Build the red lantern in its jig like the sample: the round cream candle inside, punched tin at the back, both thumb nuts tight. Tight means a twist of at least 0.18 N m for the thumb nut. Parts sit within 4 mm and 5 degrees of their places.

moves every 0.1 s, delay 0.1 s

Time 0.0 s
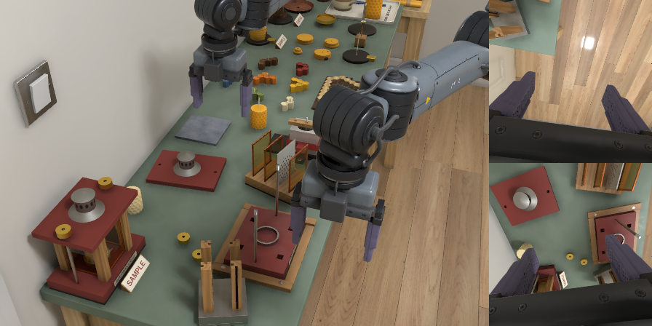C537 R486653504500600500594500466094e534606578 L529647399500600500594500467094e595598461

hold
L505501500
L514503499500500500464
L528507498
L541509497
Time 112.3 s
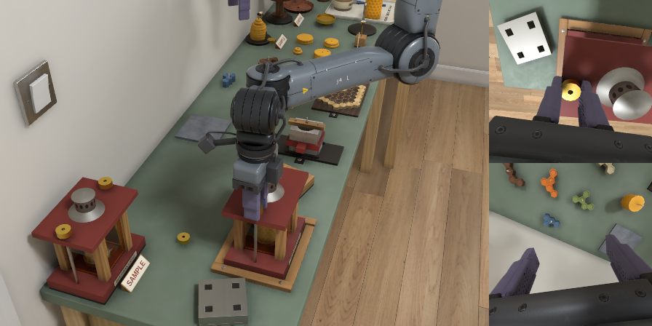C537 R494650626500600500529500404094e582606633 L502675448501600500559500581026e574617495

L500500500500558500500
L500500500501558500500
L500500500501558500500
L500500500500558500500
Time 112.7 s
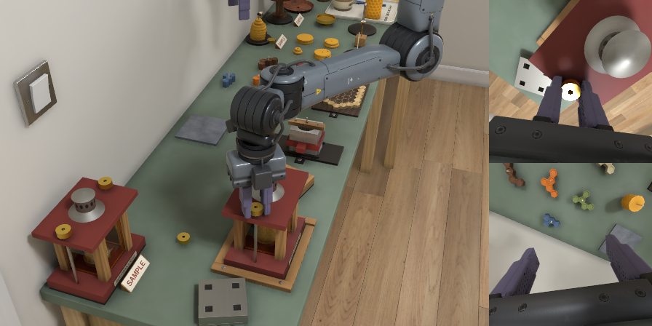C537 R494650626500600500529500404094e582606633 L502675448500600500599500516026e576617498

L500500500500558500500
L500500500500558500500
L500500500500558500500
L500500500500558500500
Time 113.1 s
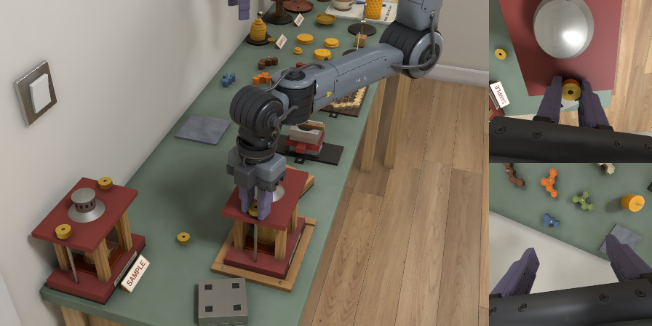C537 R494650626500600500529500404094e582606633 L502675448500600500574500433026e576617501

L500500500500558500500
L500500500500558500500
L500500500500558500500
L500500500500558500500
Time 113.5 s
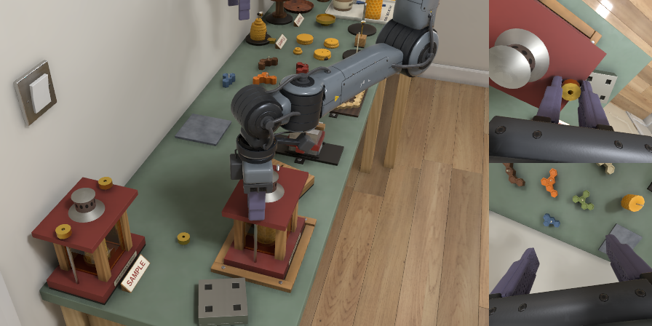C537 R494650626500600500529500404094e582606633 L502675448500600500483500401026e574617502

L500500500500558500500
L500500500500558500500
L500500500500558500500
L500500500500558500500
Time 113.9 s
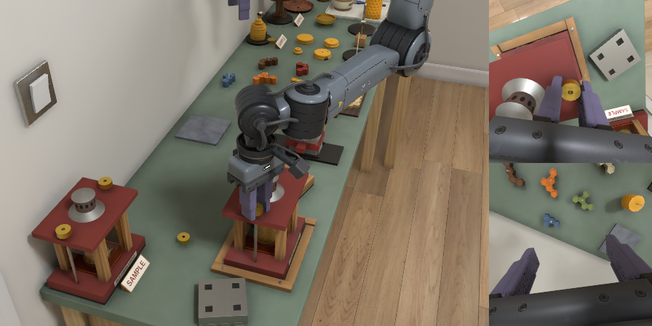C537 R494650626500600500529500404094e582606633 L502675448500600500413500451026e570617501

L500500500500558500500
L500500500500558500500
L500500500500558500500e491498494
L500500500500558500500e497499497
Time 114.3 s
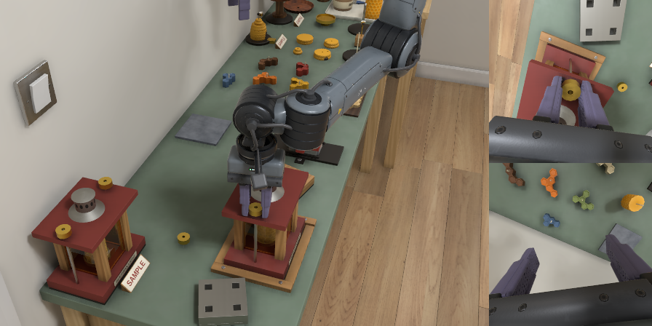C537 R494650626500600500529500404094e582606633 L502675448500600500407500537026e565616498

L500500500500558500500e500500499
L500500500500554500510e499500499
L500500500500535500507
L500500500500516500500
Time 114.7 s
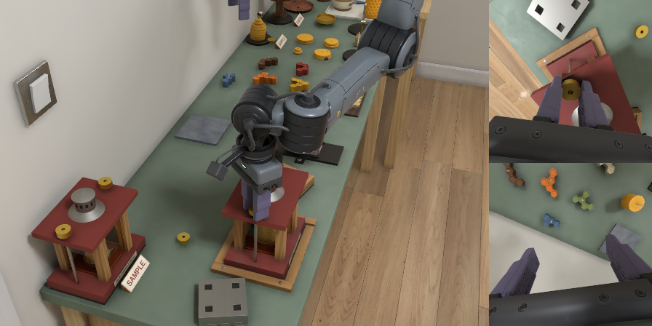C537 R494650626500600500529500404094e582606633 L502675448500600500464500593026e565616498

hold
hold
hold
hold
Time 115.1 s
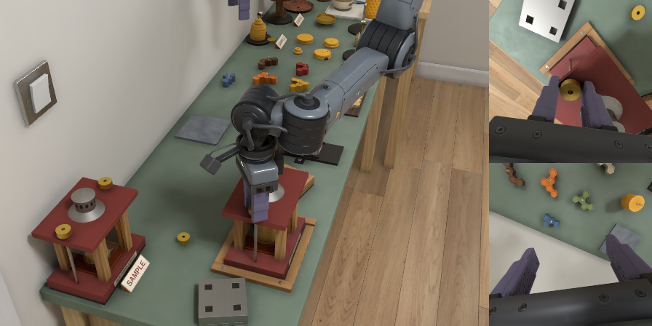C537 R494650626500600500529500404094e582606633 L502675448500600500471500596033e564616497

hold
L500500500500475500500
L500500500500451500500
L500500500500443500500
L500500500500442500500
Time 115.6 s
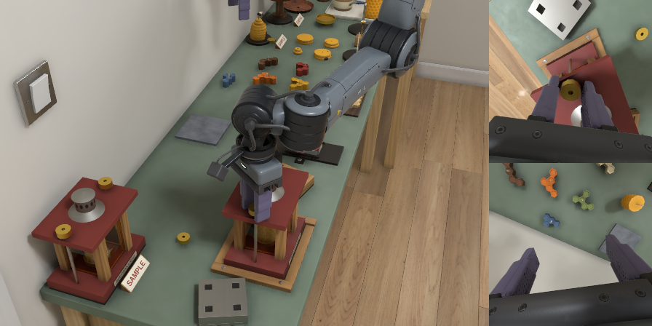C537 R494650626500600500529500404094e582606633 L502675448500600501430500572033e568616499

L500500500500441500500
L501500501499442500500
L500500500499443500500
L500500500500442500500
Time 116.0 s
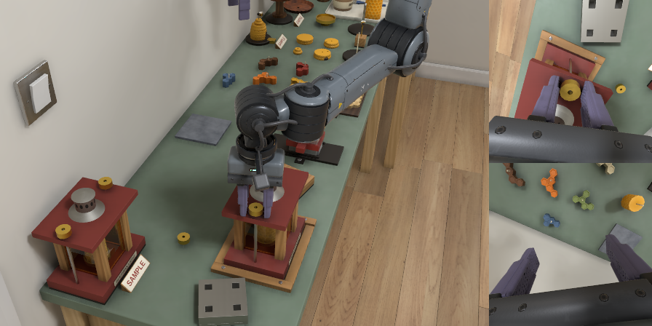C537 R494650626500600500529500404094e582606633 L502675448500600500400500501033e571617501

L500500500500442500500
L500500500500443500500
L500500499500442500500
L500500500500442500500
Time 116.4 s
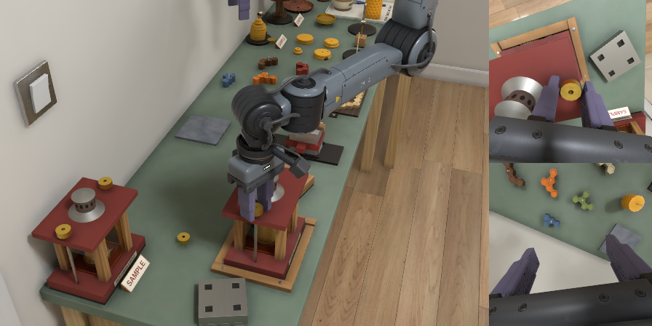C537 R494650626500600500529500404094e582606633 L502675448500600500436500423033e575617502

L500500500500442500500
L500500500500442499500
L500500500500442499500
L500500500499442500500
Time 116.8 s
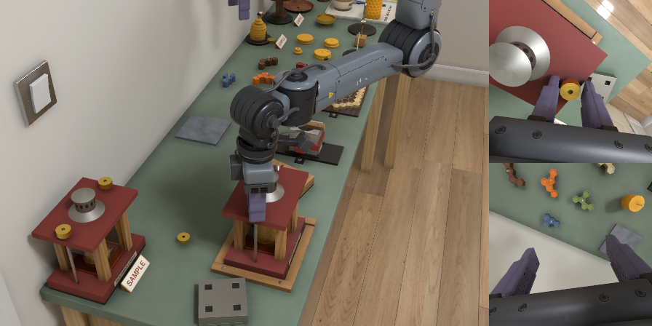C537 R494650626500600500529500404094e582606633 L502675448500600500531500405033e576617500

L500500500499443500500
L500500500500442500500
L500500500500442500500
L500500500500442500500
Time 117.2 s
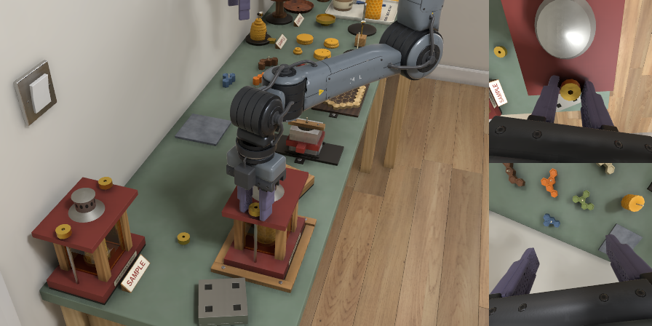C537 R494650626500600500529500404094e582606633 L502675448500600500593500464033e575617497

L500500500500442500500
L499500500500443500500e490499489
L500500500500442500500
L500500500500442500500
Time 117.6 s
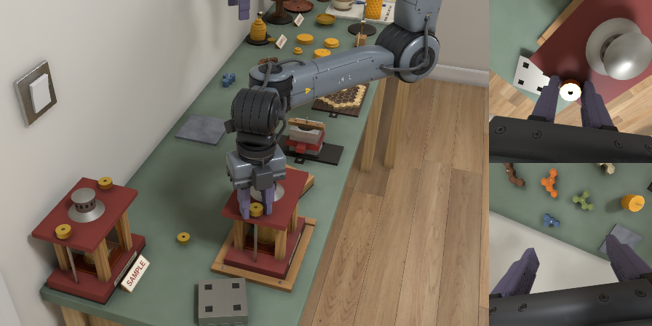C537 R494651626500600500529500404094e582606633 L502675448500600500587500550033e572616493

L501500500500442500500e494498493
L500500500500442500500e498499496
L500500499500442499500e499500498
L500500500500446499484e500499499
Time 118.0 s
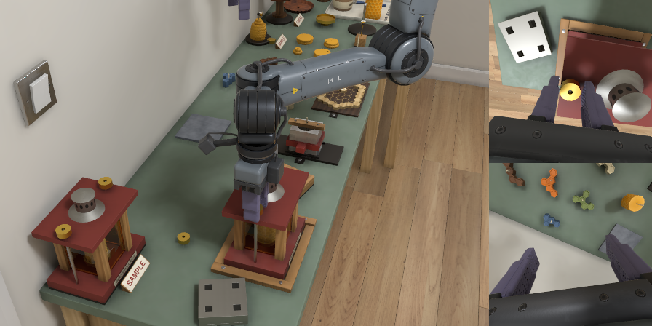C537 R494650626500600500529500404094e582606633 L502675448500600500526500597033e570616492

L500500500500465500500
L500500500500485500500
L500500500
L500500500500499500500
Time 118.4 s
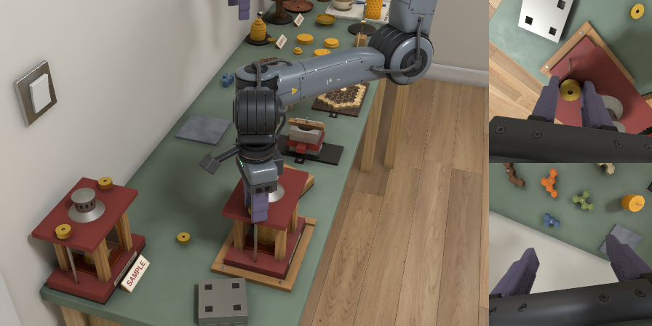C537 R494650626500600500529500404094e582606633 L502675448501600500471500596027e569616491

hold
hold
hold
hold
L500500500500525500500
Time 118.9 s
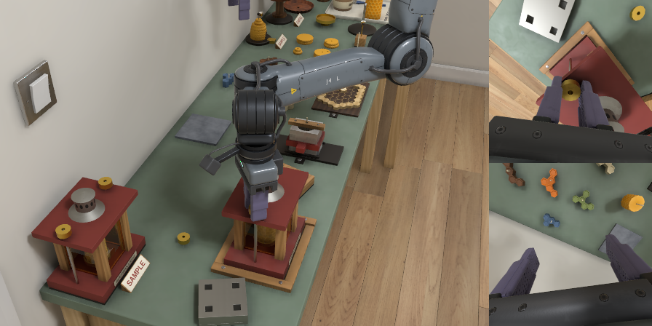C537 R494650626500600500529500404094e582606633 L502675448500600500471500596026e569616491

L500500500500550500500
L500500500500558500500
L500500500500559500500
L500500500500558500500
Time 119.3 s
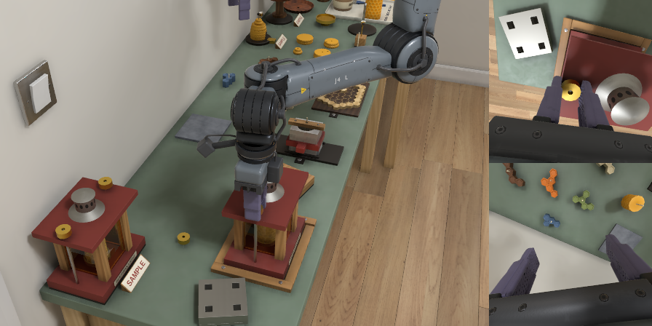C537 R494650626500600500529500404094e582606633 L502675448501600500540500592026e572616494

L500500500500558500500
L500500500500558500500
L500500499500558500500
L500500499501557500500
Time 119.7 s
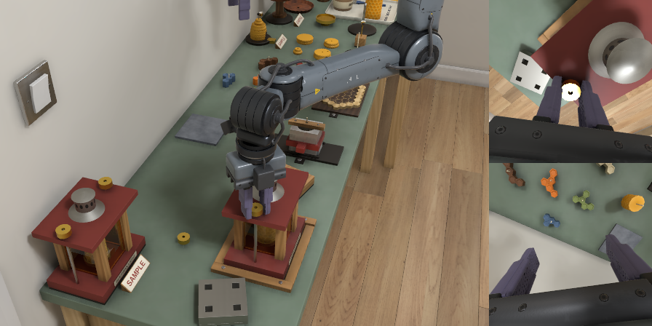C537 R494650626500600500529500404094e582606633 L502675448500600499599500515026e576617498

L500500499500557500500
L500500499500558500500
L500500499500558500500
L500500499500558500500
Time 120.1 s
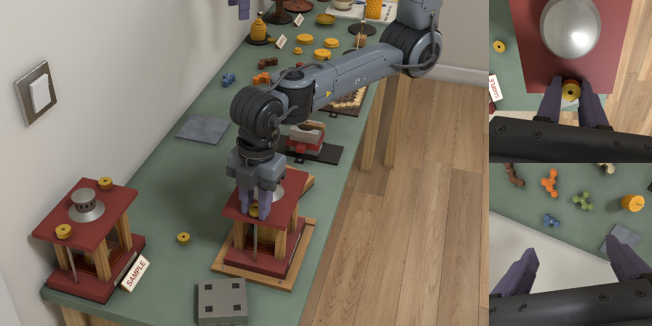C537 R494650626500600500529500404094e582606633 L502675448500600500581500441026e576617500

L500500499500558500500
L500500500500558500500
L499500500500558500500
L499500500500558500500
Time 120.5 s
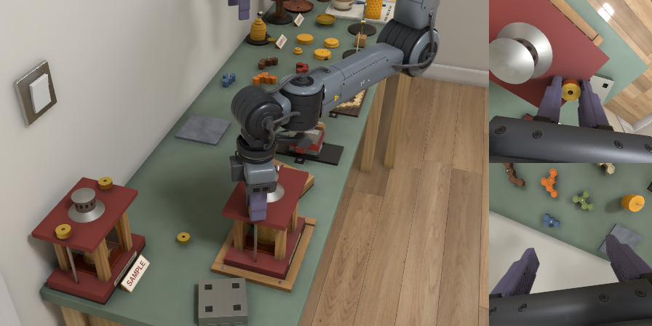C537 R494650626500600500529500404094e582606633 L503675448500600500505500400026e575617501

L500500500500558500500
L500500500500558500500
L500500500500558500500
L500500500500558500500
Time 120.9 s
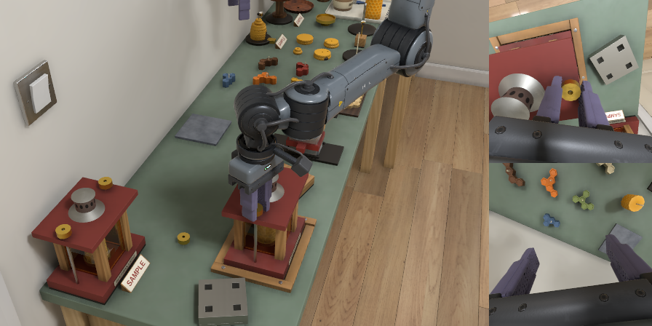C537 R494650626500600500529500404094e582606633 L502675448500600500419500442026e571617501

L500500500500558500500
L500500500500558500500
L500500500500557500500
L500500500500558500500e492499496
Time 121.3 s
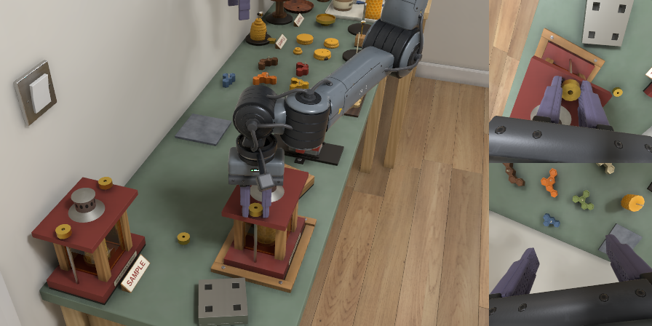C537 R494650626500600500529500404094e582606633 L502675448500600500403500526026e566616498

L500500500500559500500e497500499
L500500500500558500500e500500500
L500500500500554500510e500500500
L500500500500536500507
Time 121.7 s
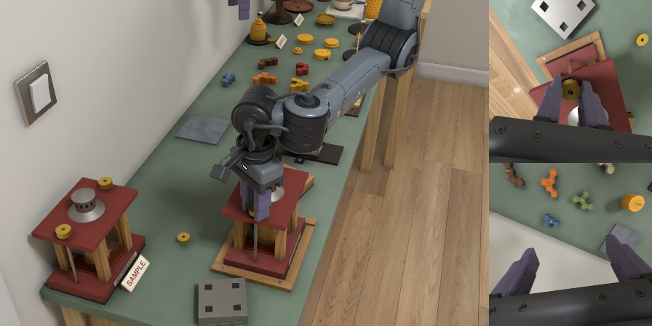C537 R494650626500600500529500404094e582606633 L502675448500600500450500586026e566616498

L500500500500515500500
L500500500500504500500
hold
hold
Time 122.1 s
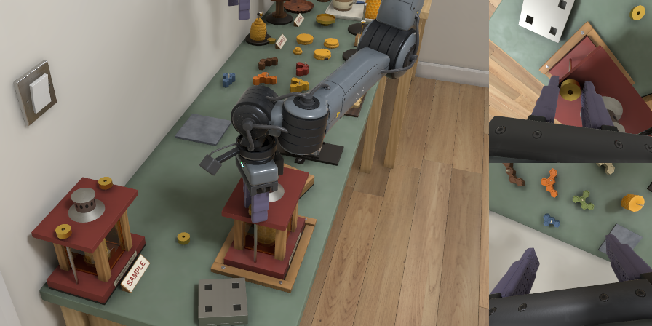C537 R494650626500600500529500404094e582606633 L502675448500600500471500596033e565616497

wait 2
L500500500500477500500
L500500500500453500500
L501500500500446500500
L500500500500446500500
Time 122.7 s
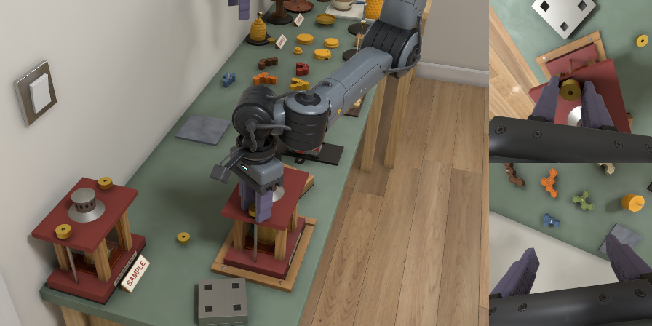C537 R494650626500600500529500404094e582606633 L502675448500600500425500566033e568616499

L500500500500445500500
L500500501499445500500
L500500501499446500500
L500500500500446500500
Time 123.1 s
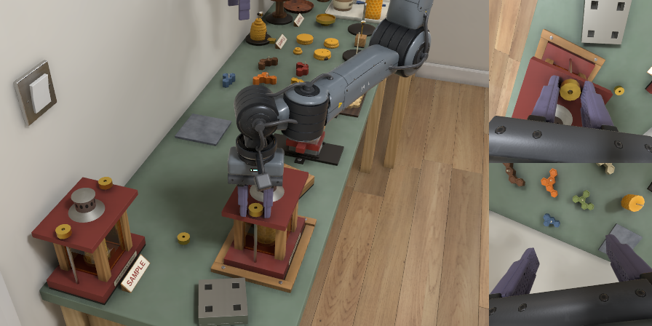C537 R494650626500600500529500404094e582606633 L502675448500600500400500498033e571617501

L500500499500446500500
L500500500500446500500
L500500500500445500500
L500500500500445500500
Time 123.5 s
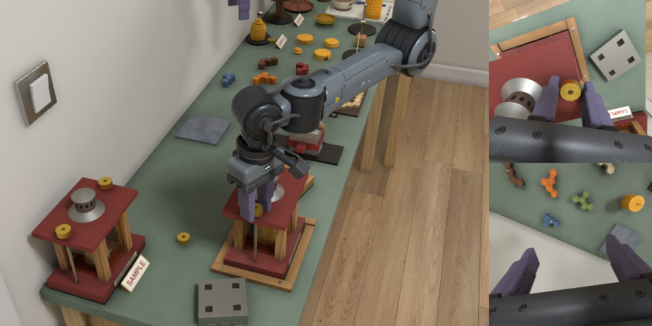C537 R494650626500600500529500404094e582606633 L502675448500600500443500418033e575617502

L500500500500446500500
L500500500500446500500
L500500500500446500500
L500500500500445499500
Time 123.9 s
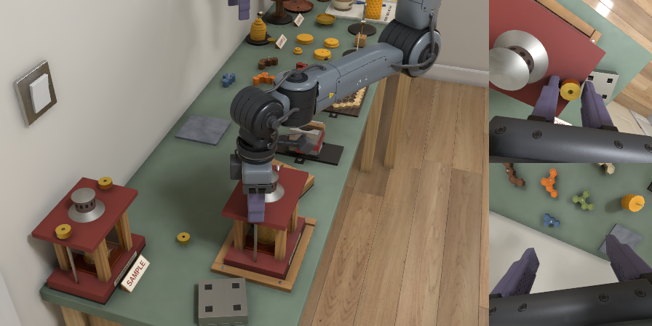C537 R494650626500600500529500404094e582606633 L502675448499600500523500403033e576617501

L500500500500445499500
L500500499500446500500
L500500500500446500500
L500500500500446500500
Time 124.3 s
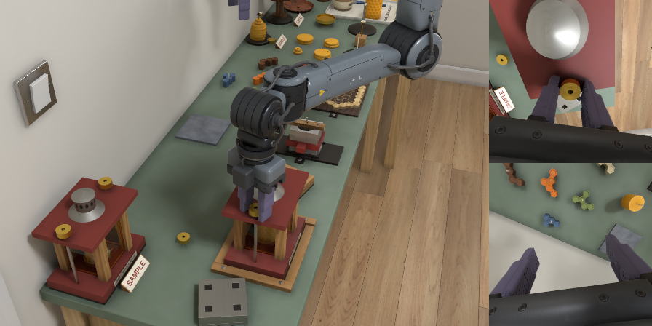C537 R494650626500600500529500404094e582606633 L502675448500600500582500443033e576617499

L500500500499446500500e493499490
L500500500500446500500
L499500500500446500500
L500500500500445499500
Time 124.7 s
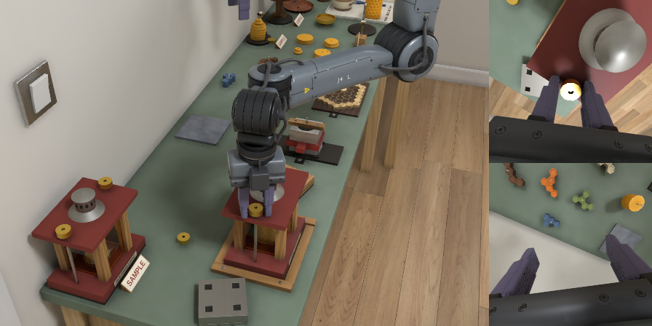C537 R494650626500600500529500404094e582606633 L502675448500600500594500533033e572616495

L500500500500445500500
L500500500500449500484e495500494
L500500501500467500500
L501500499500486500500
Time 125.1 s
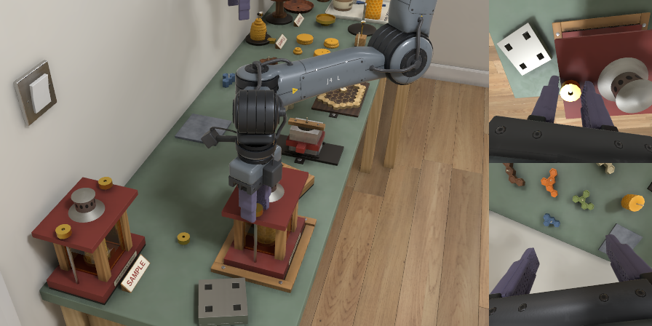C537 R494651626500600500529500404094e582606633 L502675448500600500550500586033e569616492

L500500499500496500500
L500500500
hold
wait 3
L500500500500525500500
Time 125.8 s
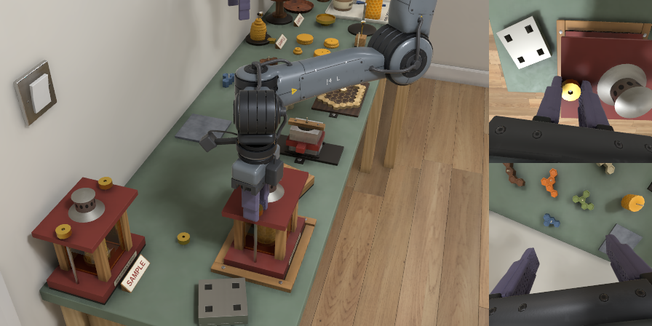C537 R494650626500600500529500404094e582606633 L502675448500600500547500588026e569616492

L500500500500550500500
L500500500500557500500
L500500500500558500500
L500500500500559500500
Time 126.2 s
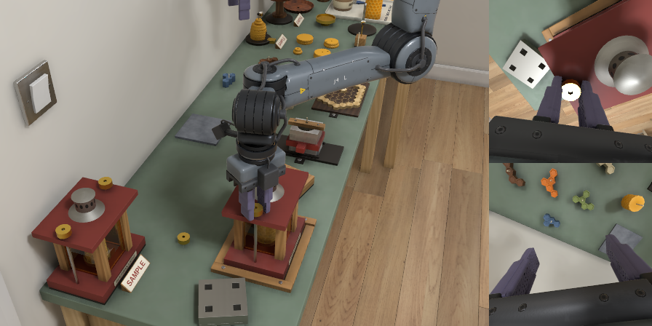C537 R494650626500600500529500404094e582606633 L502675448500600500588500547026e572617495

L500500499500559500500
L500500499500558500500
L500500499499557500500
L500500500499558500500
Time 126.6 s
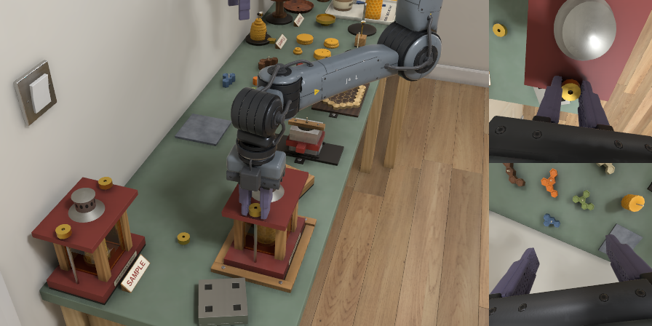C537 R494650626500600500529500404094e582606633 L502675448500600500587500450026e576617499

L500500500500558500500
L500500500500558500500
L500500500500558500500
L500500500500558500500
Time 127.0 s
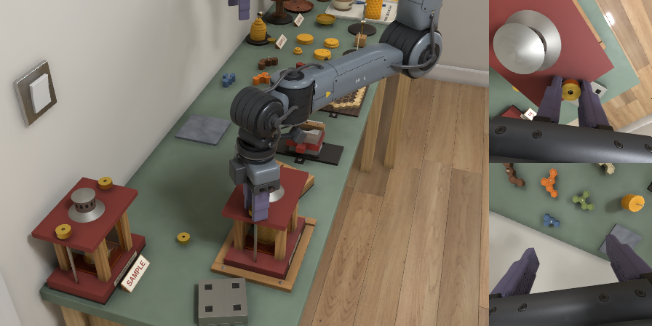C537 R494650626500600500529500404094e582606633 L502675448500600500516500401026e576617501

L500500500500558500500
L500500500500558500500
L500500500500558500500
L500500500500558500500
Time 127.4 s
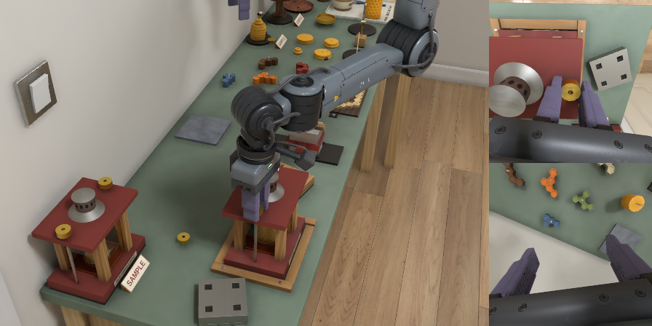C537 R494650626500600500529500404094e582606633 L502675448500600500442500419026e575617502

L500500500500558500500
L500500500500558500500
L500500500500558500500
L500500500500558500500
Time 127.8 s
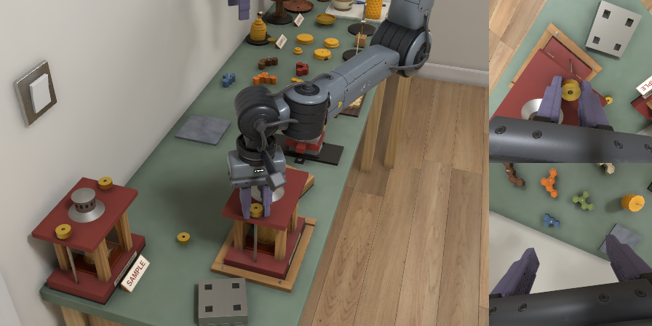C537 R494650626500600500529500404094e582606633 L502675448500600500400500505026e570617500

L500500500500558500500
L500500500500558500500
L500500500500554500510e492498494
L500500500500536500507
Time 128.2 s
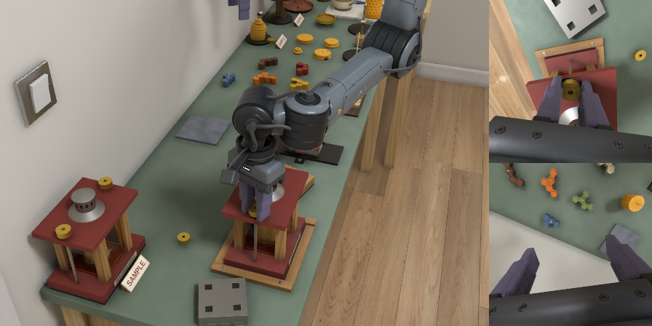C537 R494650626500600500529500404094e582606633 L502675448500600500441500581026e566616498

L500500500500517500500
L500500500500506500500
hold
hold
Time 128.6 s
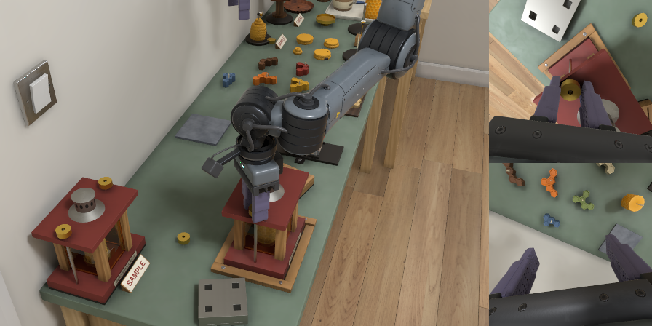C537 R494650626500600500529500404094e582606633 L502675448500600500463500593033e565616497

hold
hold
L500490500
L498481500500499500500e485498521
L490476501500493500500e484497519
